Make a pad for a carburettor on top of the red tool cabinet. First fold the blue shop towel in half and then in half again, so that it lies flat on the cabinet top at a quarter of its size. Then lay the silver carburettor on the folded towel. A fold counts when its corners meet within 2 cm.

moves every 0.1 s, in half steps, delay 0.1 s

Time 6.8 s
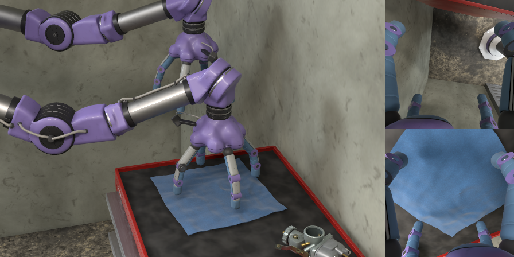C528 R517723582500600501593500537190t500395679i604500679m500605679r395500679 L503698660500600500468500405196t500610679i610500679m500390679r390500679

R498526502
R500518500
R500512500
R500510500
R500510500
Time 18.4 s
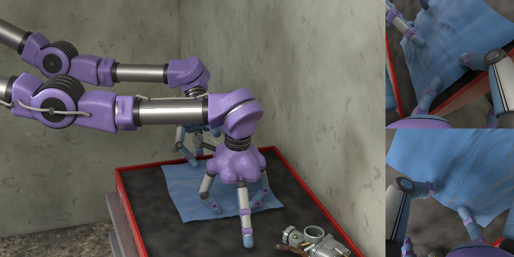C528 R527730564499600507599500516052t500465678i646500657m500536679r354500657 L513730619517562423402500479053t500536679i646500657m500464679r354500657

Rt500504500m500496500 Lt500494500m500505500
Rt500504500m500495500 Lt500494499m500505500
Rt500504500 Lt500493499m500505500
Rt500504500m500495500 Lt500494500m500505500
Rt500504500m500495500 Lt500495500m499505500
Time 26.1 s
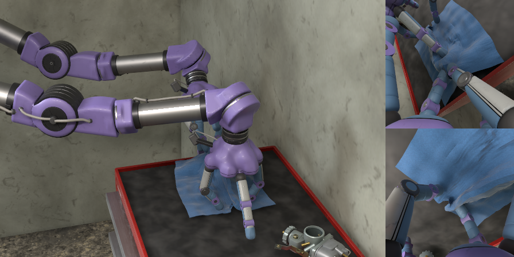C528 R526730569499600504597500523037t500471678i646500658m500528679r354500657 L513718619517562423402500479000t500506682i619500676m501488684r381500676

Rt500504500m500496500
Rt500504500m500496500
Rt500504500m500495500
Rt500504500m500495500
Rt500505500m500495500
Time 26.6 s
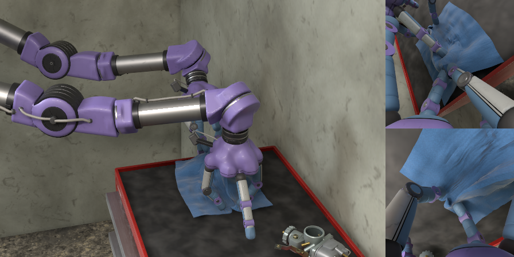C528 R526730569499600504597500523026t500477679i646500658m500522679r354500657 L513718619517562423402500479000t500506682i619500676m501488684r381500676

Rt500505500m500495500
Rt500505500m499495500
Rt500505500m499495500
Rt500505500m499494500
Rt500505500m500494500
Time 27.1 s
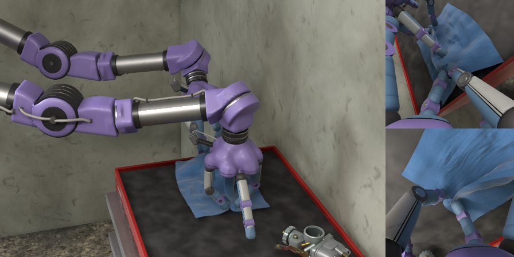C528 R526729569499600504597500523013t500484679i646500658m500516679r354500657 L513718619517562423402500479000t500506682i619500676m501488684r381500676

Rt500506500m500494500
Rt500506499m500493499
Rt500504499m500497498
Rt500506496i498500501m500491495r502500502
Rt500509495i493500506m500488493r507500506
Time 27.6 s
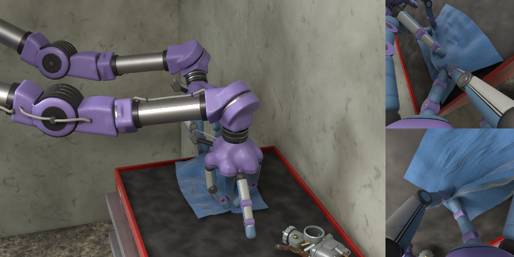C528 R526729569499600504597500523005t500488680i646500658m500512680r354500658 L513718619517562423402500479000t500506682i619500676m501488684r381500676

Ri492500506
Ri492500506r508500506
Ri492500506r508500506
Ri492500505r508500506
Ri492500505r508500505
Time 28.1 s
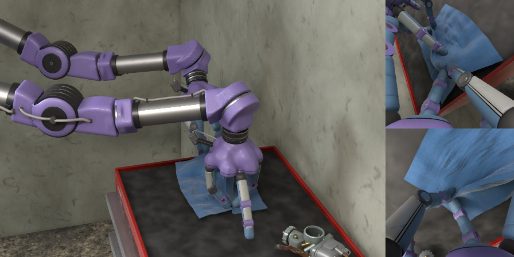C528 R526729569499600504597500523001t500489679i636500665m499510679r363500665 L513718619517562423402500479000t500506682i619500676m501488684r381500676

Ri492500505r508500505
Ri493500504r507500504
Ri494500504r507500504
R500500500502500500500i494500503r506500503
R500494498506500501500
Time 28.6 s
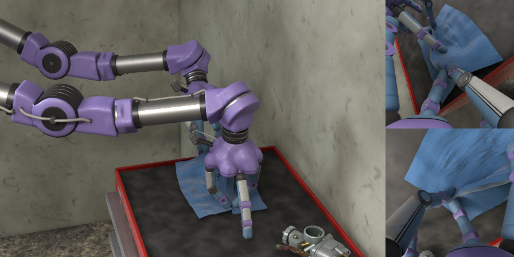C528 R526729569499600504597500523001t500489679i624500673m499510679r376500673 L513718619517562423402500479000t500506682i619500676m501488684r381500676

R501486494510500500500
R500476492514500499500
R500470490516500497500 L500498500498500500500
R500466490517500495500 L500496500
R500464490517498495500 L500492500498500498500
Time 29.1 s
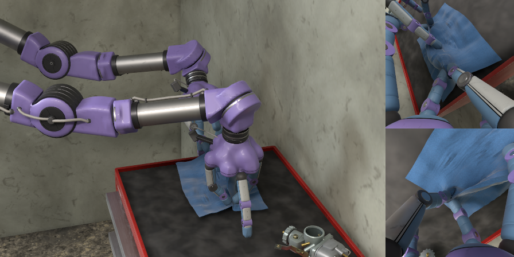C528 R526725568500599513597497523001t500489679i621500674m499510679r379500674 L513718619517561423402500479000t500506682i619500676m501488684r381500676

R500462492515498493500 L500488500498500498500
R501462496511500494500 L500484500
R497466496507500495500 L500484500498500500500
R498472498505500495500 L500486500
R498482500503500495500 L500490500498500500500
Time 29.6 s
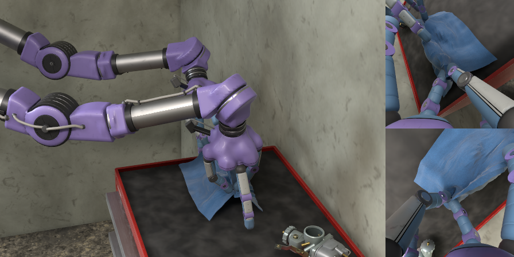C528 R526715567506597524597488523001t500489679i621500674m499510679r379500674 L514714619517560422402500479000t500506682i619500676m501488684r381500676

R500492500
L500498500
hold
hold
hold
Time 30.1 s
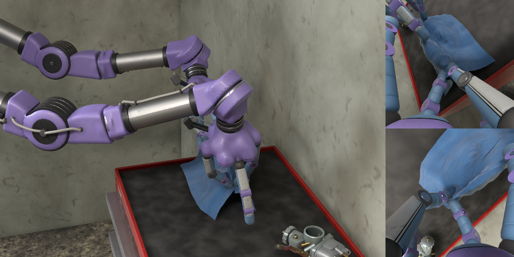C528 R526713567508596525596486523001t500489679i621500674m499510679r379500674 L514713619517559421402500479000t500506682i619500676m501488684r381500676

R506490501499500496500 L507490503497500495500
R513480502498500492500 L515476505498500490500
R522472506500500488500 L526466509501498485500
R532470506501500485500 L536460509503496483500
R540470508504500481500 L545460509505494476500
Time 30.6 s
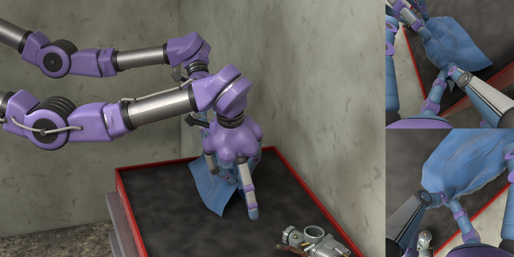C528 R528709567513596525596482523001t500489679i621500674m499510679r379500674 L517709620521558421402506479000t500506682i619500676m501488684r381500676

R545470511506500478500 L549464513506494470500
R545478511505500476500 L549472513505494466500m499518491
R545484511505500476500 L552478514505494466500t500486493i499500500m499520489r502500501
R541492510505502476500m501489495 L547488511506494468500t500485492i498500501m499522488
R536496507506502478500 L541494510506496470500t500484492i498500501m499524487r502500501
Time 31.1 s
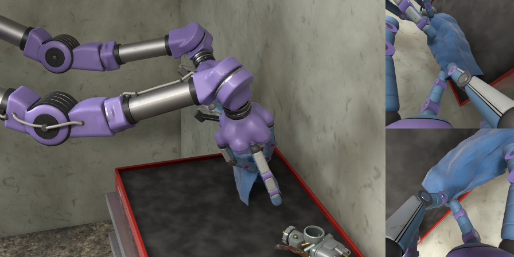C528 R540703570530591529591464522001t500490679i621500674m499510680r379500674 L530700623538553425408531475000t500506682i618500676m501488684r381500676

R527500505503500483500 L530498508504496479500t500482491m499526485r502500501
R519500504502500487500 L522500506504498487500t500481490m499528484
L511500502501498494500t500483491i499500500m499525486
L504500501t500488494i498500500m499519490r502500500
Lt500489494i500500499m499517491r500500499
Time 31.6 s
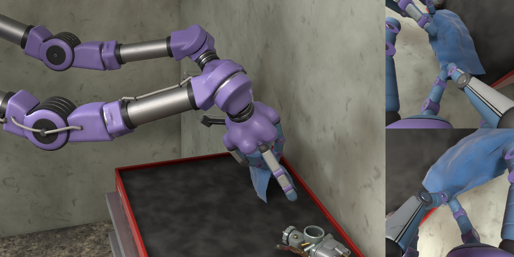C528 R547702571541586531585452520001t500489680i621500674m499510680r379500674 L537699625548549427415546475000t500506682i616500677m501488684r384500677

Li502500499r498500499
Li503500499
hold
Li501500500r499500500
hold
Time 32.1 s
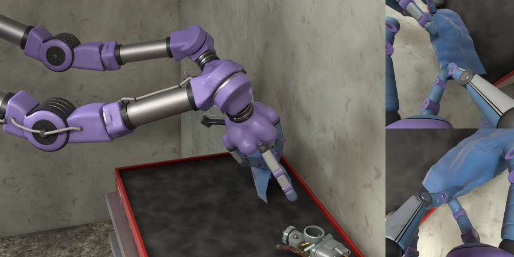C528 R547702571541586531585452520001t500489680i621500674m499510680r379500674 L537699625549549427415547474000t500507682i618500676m501488683r382500676

hold
hold
R489506498503502493500 L492506500498504498500
R479514496504504489500 L481512498496508499500
R464522491504506487500 L473518495498510502500
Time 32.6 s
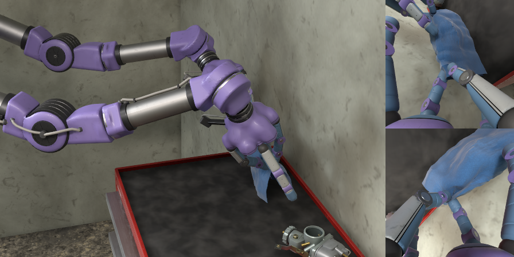C528 R546703571544584531584449519001t500489680i621500674m499510680r379500674 L536700625548548426415547475000t500507682i618500676m501488683r382500676

R456524493503508485500 L468518492500508508500
R445528489502510487500 L461522489501508514500
R441530489500512490500 L459526488500510518500
R439532490499512494500 L457530490500512520500t500487493m499519490r501500500
R439534490498510498500 L455536491500514520500t500485493i499500500m499521489
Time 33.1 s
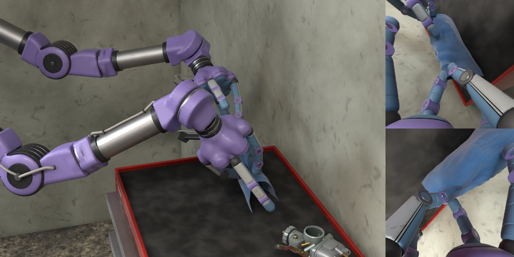C528 R535708569555579527579440512001t500489680i621500674m499510680r379500674 L528705623538551423410539481000t500507682i618500676m501488683r382500676

R440536487496508503500 L455540491500514520500t500488495m499517492r501500500
R445536489497508505500 L461540489500514518500t500487493i499500501m499519490
R466524493 L475526495500508512500t500488494m499518491
Lt500488494m499516491
R500500500 L500502500i500500499r499500500
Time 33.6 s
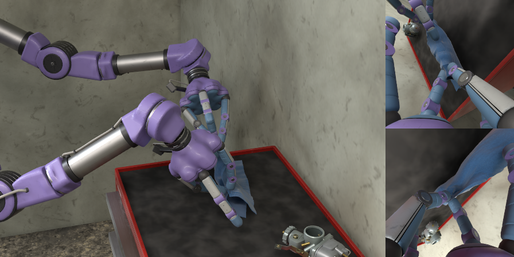C528 R521717566557580521580441507001t500489680i621500674m499510680r379500674 L517714621522556420403524491000t500507682i618500677m501489684r383500676

L502500500500502500500i501500499
L500500500
Lr499500500
hold
R487510498498502502500 L491512498499502504500
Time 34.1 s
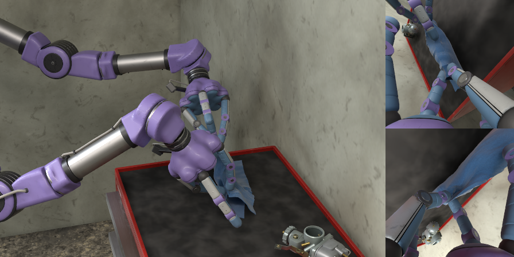C528 R521717566556580521581441507001t500489680i621500674m499510680r379500674 L517714621521556420403524492000t500506682i618500676m501488684r381500676

R469524496495506503500 L476530493498506513500
R458534492492510502500 L468544492499508516500
R458536492492510502500 L468544492498510513500
R466530495494508501500 L472540493500508508500
R477522496494506499500 L478532494501506504500
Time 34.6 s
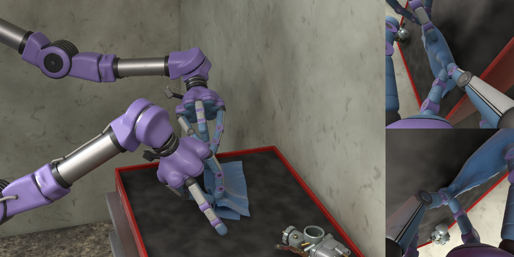C528 R512723565556582513582443505001t500489680i621500674m500510680r379500674 L510723619511556418401515497000t500506682i618500676m501487684r381500676

R487514496 L485520495500504502500
hold
L498502500
R500500500 L500500500
hold
hold
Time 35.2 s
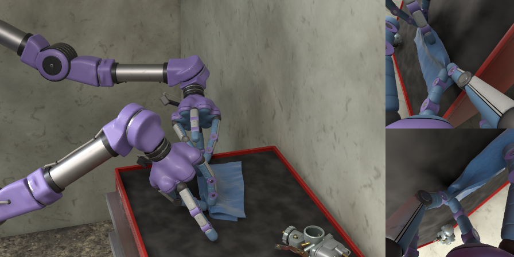C528 R510726564557582511582442505001t500489680i621500674m500510680r379500674 L507727618508557418401513499000t500506682i618500676m501487684r381500676

R498498498501498504500t500506496i501500500m500491494 Lt500490495i501500499m499517492r500500499
R498498498503498505500t500497498i508500496m500501497r493500496 Lt500501499i509500495m499505495r492500495
R496496499501498506500t500485499i515500491m500520500r484500490 Lt500520501i520500488m499485498r483500490
R494496499500500508500t500476500i516500489m501522498r484500490 L500498500t500532498i521500487m499475498r478500486
R496492499500500510500t500480500i516500489m501528500r485500489 Lt500530497i516500489m499472498r481500487
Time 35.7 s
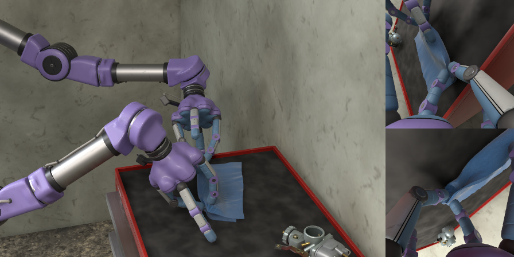C528 R509725564554583512584445505018t500480678i631500669m499518678r369500668 L507727618508557418401513500012t500516682i631500669m501484681r370500670

R496492499500500510500t500484500i511500492m500518500r489500492 L500498500i511500491m500481498r488500490
R496494499500500510500i508500494r492500493 L500498500
R498494498500500508500m500503501 Lm500497499
R500496498499500506500t500499500 L500498500r495500496
Rr495500496 Lr495500496
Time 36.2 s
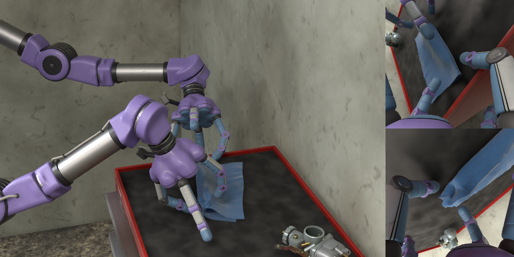C528 R508724563547588512588452505060t500460679i645500658m500540679r358500661 L508726618508557418401513500060t500540679i645500658m500460679r359500662

Rr495500496
hold
hold
R500496502496494501500t500504500m500495500 L500488508
R500492502493488504500 L499478516500500502500
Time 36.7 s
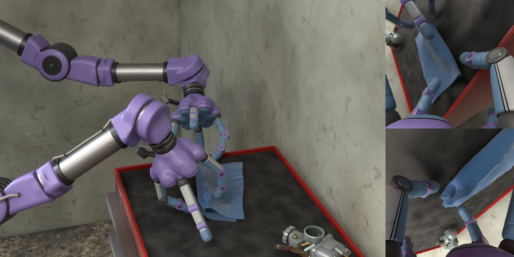C528 R508724563546588512588453506060t500460679i646500658m500540679r354500658 L507726618508557418401513500060t500540679i646500657m500461679r354500658

R500490502491482504500t500504500 L500468522501500504500
R502490500489480504500t500503499i499500501m500495498r501500501 L499466525503500505500
R502488500487478505500t500499500i500500499m500499500r501500500 L498464533503500505500
R502486502487476507500t500501500r501500500 L496468544501500506500
R502486502485474507500t500500501r499500499 L496474552501500506500
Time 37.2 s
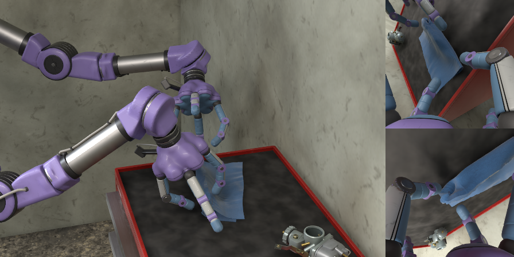C528 R508721564541591510587458525050t500464678i644500659m500534678r355500659 L507717625506558419400510499060t500540679i646500657m500461679r354500658

R502484502485474507500i505500496 L495480554501500506500
R503482504485472507500i505500496 L495484556501500506500
R504484501485470509500 L493488558503500505500
R507484503487468509500 L493488556503500505500
R509484504487468509500 L495488554501500506500
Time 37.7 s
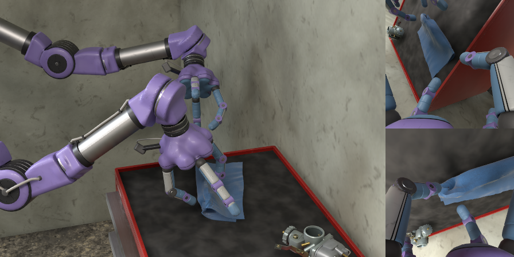C528 R508717564532594508579469552050t500465679i646500658m500534679r354500657 L506713640504560420400505499060t500540679i646500657m500460679r354500658

R513486504485466509500 L496490550501500506500
R515488505485466509500 L495490546501500506500
R516492507487466509500 L495490538
R518494507490466510500 L496492533503500504500
R520496506490466510500 L498496519
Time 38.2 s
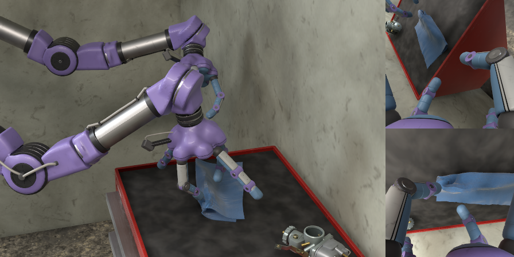C528 R511714565522597506561482577050t500465679i646500657m500534679r354500657 L504710652502561421400501498060t500540679i646500657m500460679r354500658

R517498505489466508500
R517498505491468508500
R518500507492468510500
R517500505492468510500
R515500505493470507500
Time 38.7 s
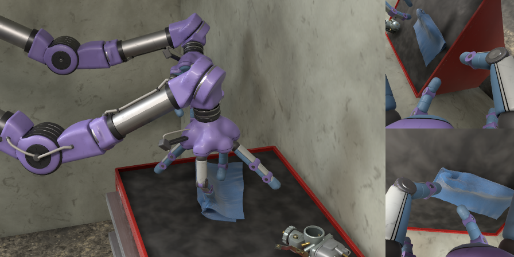C528 R516714566511599503535493593050t500465679i646500657m500534679r354500657 L504710654502562421400500498060t500540679i646500657m500460679r354500658

R515498505495472507500
R515498505495474507500
R513500505495476507500
R511500504497478507500
R511500504497480505500
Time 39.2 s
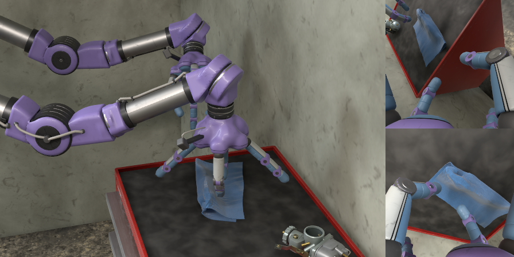C528 R519714568503600501512499599050t500465679i646500657m500534679r354500657 L504710654502562422400500498060t500540679i646500657m500460679r354500658

R511498502499482504500
hold
R502500500500496500500
hold
hold
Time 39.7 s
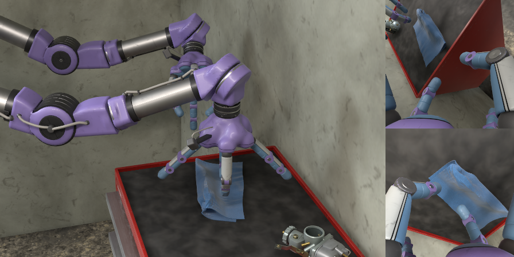C528 R521714568500600501501499600050t500465679i646500657m500534679r354500657 L504710654501562421400500498060t500540679i646500657m500460679r354500658

hold
R498514513500506500500
R498530523500510500500
R498542519
R495544507
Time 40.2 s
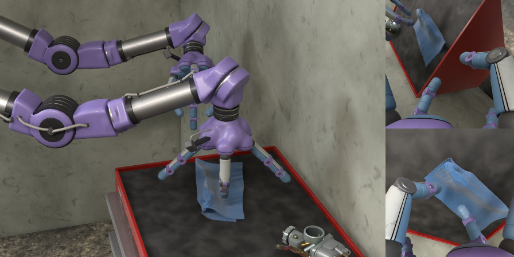C528 R521718571500600500505500600050t500465679i646500657m500534679r354500657 L504710654501562421400500498060t500540679i646500657m500460679r354500658

R492540502 L500500500
R488532502
R482524502
R478518500
R480512500
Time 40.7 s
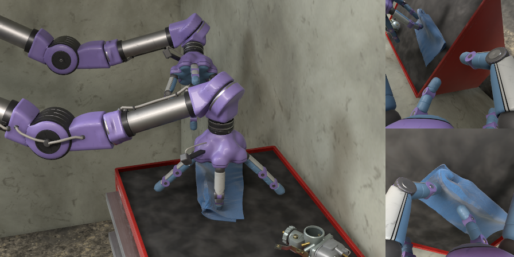C528 R518726572500600500505500600050t500465679i646500657m500534679r354500657 L504710654501562421400500498060t500540679i646500657m500460679r354500658

R482508500
R488504500
R494502501
hold
hold
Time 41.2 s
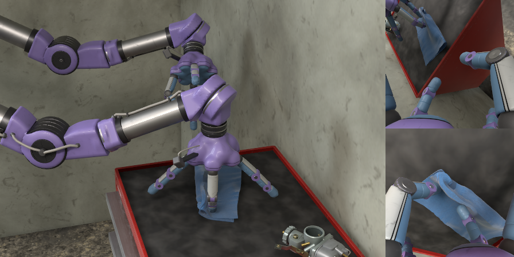C528 R514728572500600500505500600050t500465679i646500657m500534679r354500657 L504710654501562421400500498060t500540679i646500657m500460679r354500658

hold
R494496499
R488492500
R482490500
R480490500
R478496500
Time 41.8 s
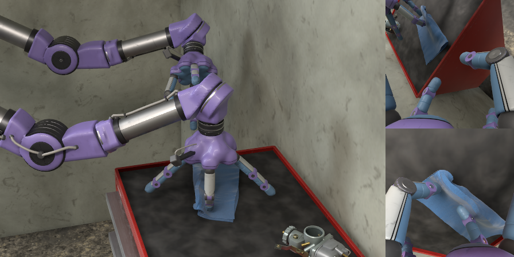C528 R512726572500600500505500600050t500465679i646500657m500534679r354500657 L504710654501562421400500498060t500540679i646500657m500460679r354500658

R480500502
R488502500
hold
hold
hold
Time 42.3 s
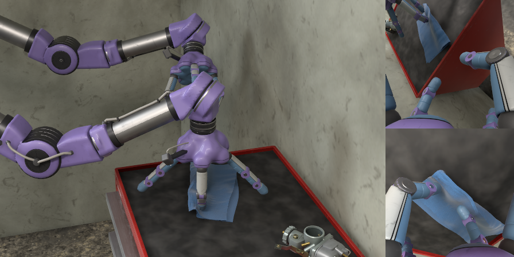C528 R508726572500600500505500600050t500465679i646500657m500534679r354500657 L504710654501562421400500498060t500540679i646500657m500460679r354500658

R504492501499500496500
R506482501498500492500
R502472500500500490500
R495468497500500490500
R483472497500500492500
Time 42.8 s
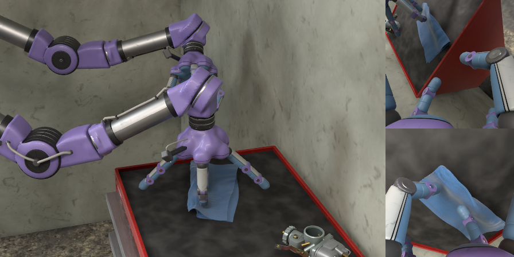C528 R509723572505600500505500600050t500465679i646500657m500534679r354500657 L504710654501562421400500498060t500540679i646500657m500460679r354500658

R475480499498500492500
R482490500
hold
hold
hold
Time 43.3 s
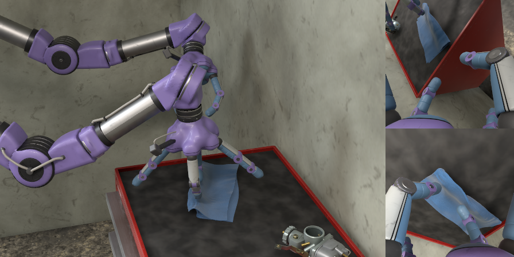C528 R505718572511599499505500600050t500465679i646500657m500534679r354500657 L504710654501562421400500498060t500540679i646500657m500460679r354500658

R500500500
R498506500
R492518500
R490526500
R492532500
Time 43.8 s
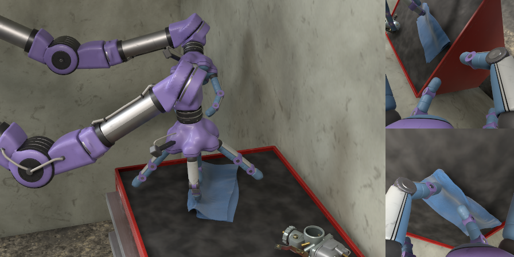C528 R505720572510599499505500600050t500465679i646500657m500534679r354500657 L504710654501562421400500498060t500540679i646500657m500460679r354500658

R498530500500500502500
R502528500
R506522501501500504500
R506518501501500504500
R504510499
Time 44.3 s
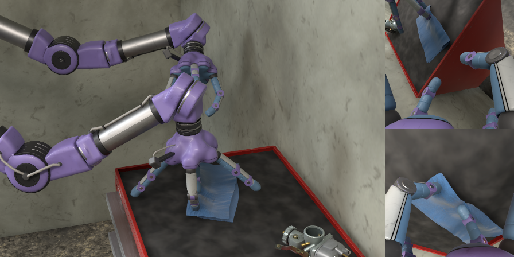C528 R504727572508600500505500600050t500465679i646500657m500534679r354500657 L504710654502562421400500498060t500540679i646500657m500460679r354500658

R500504500500500502500
hold
hold
hold
R502490500500500498500t500497500m500503500
